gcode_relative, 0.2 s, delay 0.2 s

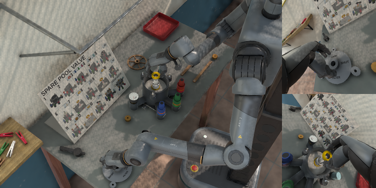R 439 83 169, 0 0 -100, 98 17 0, 33, tips 17 20 123, 26 70 124, 6 68 124, -13 42 57. L 452 513 49, 0 -1 -100, -100 -9 0, 62, tips 17 -8 123, 27 -86 125, 6 -86 125, -13 -40 67. Camera 127 1063 1407, 22 -55 -80, -93 -37 0

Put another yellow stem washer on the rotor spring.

T1 G91 G1 X-0.4 Y-0.3 Z-6.6 A0.0 B0.0 C0.0 S17.8
T2 G91 G1 X0.0 Y0.0 Z0.0 A0.0 B0.0 C0.0 S61.8
